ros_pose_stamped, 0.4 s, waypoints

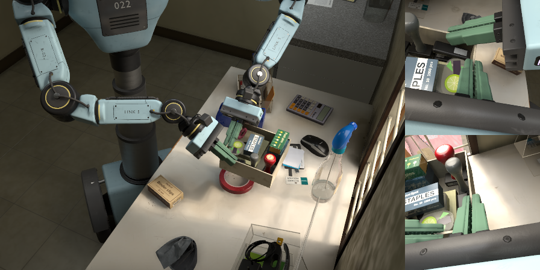R 535 178 178, 63 59 -51, 68 -73 -1, 2. L 474 197 181, 55 -60 -58, -74 -67 0, 2. Camera 1191 -154 1004, -66 25 -71, 34 94 1
right_pose: {position: {x: 0.5353, y: 0.1785, z: 0.1785}, orientation: {x: -0.811, y: -0.314, z: -0.457, w: 0.185}}
right_gripper: {position: 0.0022}
left_pose: {position: {x: 0.4737, y: 0.1967, z: 0.1815}, orientation: {x: 0.812, y: -0.360, z: 0.421, w: 0.186}}
left_gripper: {position: 0.0022}

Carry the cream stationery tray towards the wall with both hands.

right_pose: {position: {x: 0.6823, y: 0.1757, z: 0.2275}, orientation: {x: -0.835, y: -0.243, z: -0.471, w: 0.149}}
right_gripper: {position: 0.0000}
left_pose: {position: {x: 0.6250, y: 0.2066, z: 0.2449}, orientation: {x: 0.776, y: -0.432, z: 0.406, w: 0.216}}
left_gripper: {position: 0.0003}
